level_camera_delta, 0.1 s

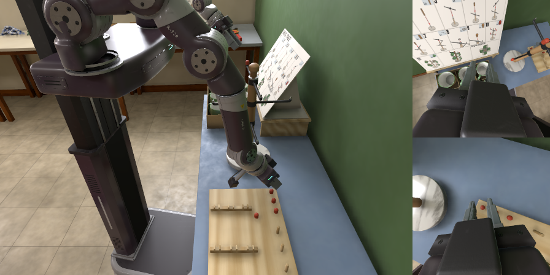R 192 620 607, 52 81 27, 48 -1 -88, 26. L 115 334 1134, 63 71 -33, -46 -1 -89, 26. Base. Camera 686, -2 58 81, 100 4 0

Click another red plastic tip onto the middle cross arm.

R502523502500500499500 L500500500 B500500500
